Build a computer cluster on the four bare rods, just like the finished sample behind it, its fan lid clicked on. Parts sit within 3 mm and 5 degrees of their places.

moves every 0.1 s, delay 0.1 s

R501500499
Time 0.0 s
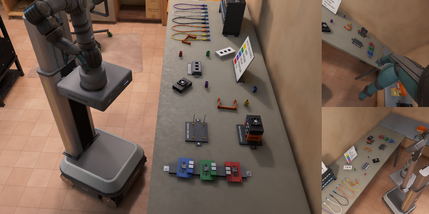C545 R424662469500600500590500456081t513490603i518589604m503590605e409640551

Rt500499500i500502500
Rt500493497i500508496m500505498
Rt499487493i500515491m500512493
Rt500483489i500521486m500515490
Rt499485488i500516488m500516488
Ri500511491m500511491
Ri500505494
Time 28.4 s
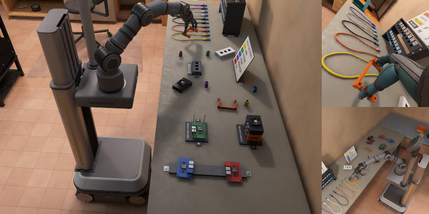C545 R544729650501600499565500576081t513491604i518584605m504584605e478663572

R500473436500527501500
R500483431500527500500
R501491428500527500500
R501496427499527500500
R500498427499527500500
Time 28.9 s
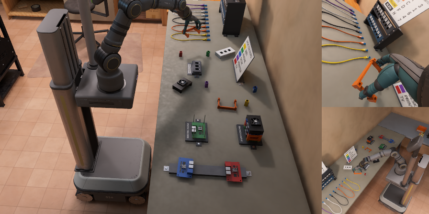C545 R544718628500600500587500550081t513491604i518584605m504584605e465650563

R500499427499527500500
R501499427500528500500
R500500427500527501500
R500500427500527501500
R500500427499527501500
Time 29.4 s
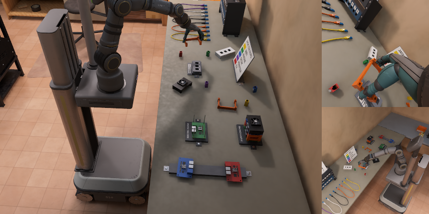C545 R544717601500600500599500516081t513491604i518584605m504584605e455644555

R501500427499527500500
R501500427499527500500
R501500427499527500500
R500500427500527500500
R500500427500528500500
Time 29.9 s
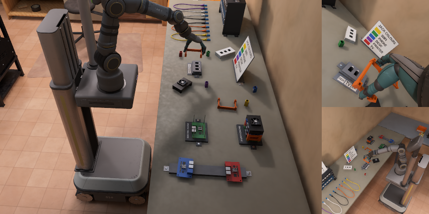C545 R544718571499600499598500478081t513491604i518584605m504584605e449641548

R500500428500527500500
R501500428499527500500
R501500427499527501500
R501500427499527501500
R500500427500527500500
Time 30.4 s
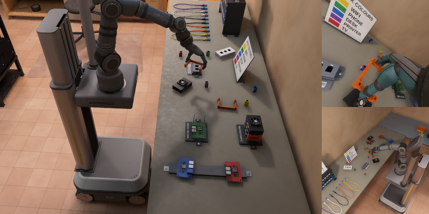C545 R544718547499600500586500449081t513491604i518584605m504584605e449641545

R500500427500527500500
R500500428500527500500
R501500428499528500500
R501500428499527500500
R500500427499527500500
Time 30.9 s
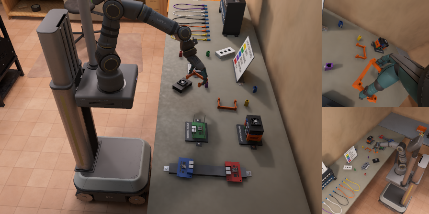C545 R544718517499600500560501420081t513491604i518584605m504584605e455642545

R500500427500527500500
R500500427500527500500
R500500428500527500500
R501502428499527500500
R500504429499527500500
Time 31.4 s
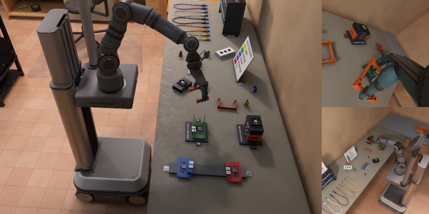C545 R544718490498600501528501404081t513491604i518584605m504584605e467647543

R500508433499525500500
R500512440499523500500
R500517455500518500500
R500520471500513500500
R500516485
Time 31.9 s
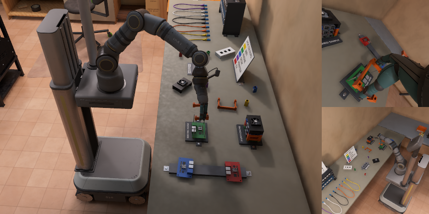C545 R544722468498600501498501400081t513491604i518584605m504584605e480656537

hold
hold
R500501499
hold
hold
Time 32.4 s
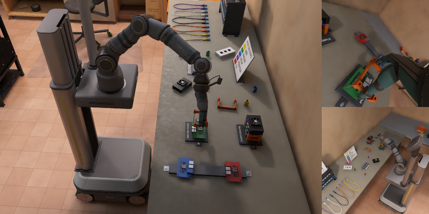C545 R544725465498600501494501400081t513491604i518584605m504584605e482658536

hold
R500500500
hold
R500500501
hold
hold
R500500500
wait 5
R500500499500501501500
R500501497501501504500
